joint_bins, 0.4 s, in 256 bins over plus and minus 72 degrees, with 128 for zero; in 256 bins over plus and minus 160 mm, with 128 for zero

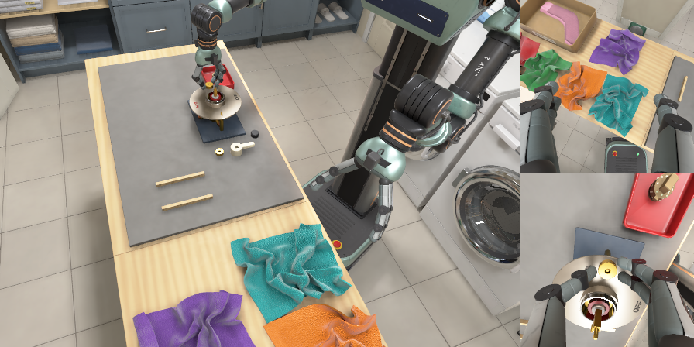R joints -8 46 98 45 -87 -167, 385 -459 113, 1 0 -100, -99 13 0, 28, tips 0 -23 145, 12 22 146, -12 22 147. L joints 24 0 113 0 -102 90, 603 238 349, 58 0 -82, 0 -100 0, 126, tips 0 75 145, 12 -74 147, -12 -74 147. Torso joints 861. Base. Camera 1025 380 933, -47 -41 -78, -72 69 7

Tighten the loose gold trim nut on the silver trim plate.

128 128 128 127 127 132 39 128 127 128 128 124 128 128 124 128 128 128 128 128 128 128 255 128 128 128 128 128 128 128 128 128 128 128 128 128
